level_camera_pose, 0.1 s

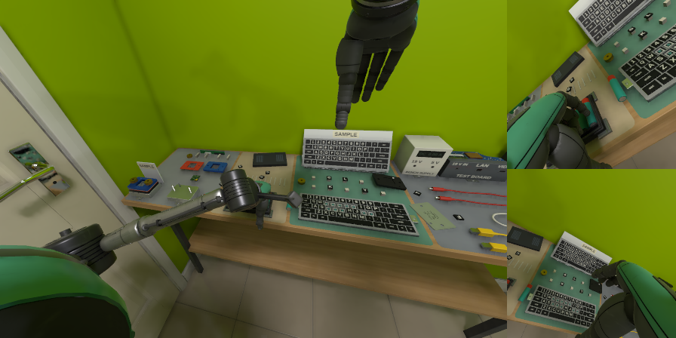R 140 111 297, 0 100 0, 45 0 89, 96, tips 15 -12 123, 21 106 124, 4 106 125, -13 107 122, -28 104 102. L -7 419 348, 1 100 5, -25 5 -97, 54, tips 15 0 124, 14 -94 125, 6 -44 74, -10 -40 66, -21 -39 59. Base. Camera 449, -5 60 80, 100 9 0
R535528324500600500545500589096t500500500i500500500m500500500r500500500l500500500 L498605337501600505475505403054t500500500i500500500m500500500r500500500l500500500 B500500500

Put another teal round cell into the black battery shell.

R535528325500600500545500589096 L498604337499600500470500405054t500501500i503501501
